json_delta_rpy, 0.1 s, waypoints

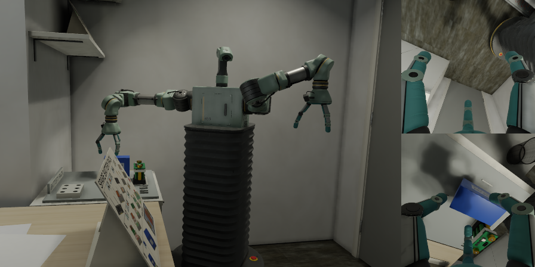R 334 -479 140, 0 0 -100, -54 84 0, 89, tips 0 -52 147, 46 26 146, -45 26 147. L 330 500 334, 0 0 -100, 0 -100 0, 142, tips 0 82 147, 71 -41 147, -71 -41 147. Base. Camera 1740 537 470, -93 -35 -13, -36 93 3

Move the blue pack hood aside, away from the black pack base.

{"right": {"position": {"x": 0.0, "y": 0.8, "z": -40.3}, "rotation": {"roll": 0.0, "pitch": 0.0, "yaw": -0.1}, "grip": 0.63, "thumb": {"thumb_x": 0.0, "thumb_y": -0.2, "thumb_z": 0.0}, "index": {"index_x": -0.6, "index_y": -0.5, "index_z": -0.4}, "middle": {"middle_x": 0.2, "middle_y": -0.3, "middle_z": -0.6}}, "left": {"position": {"x": 0.1, "y": 0.9, "z": -0.5}, "rotation": {"roll": -0.1, "pitch": 0.0, "yaw": 0.0}}, "base": {"forward": 0.1, "left": 0.1, "turn_left": 0.0}}
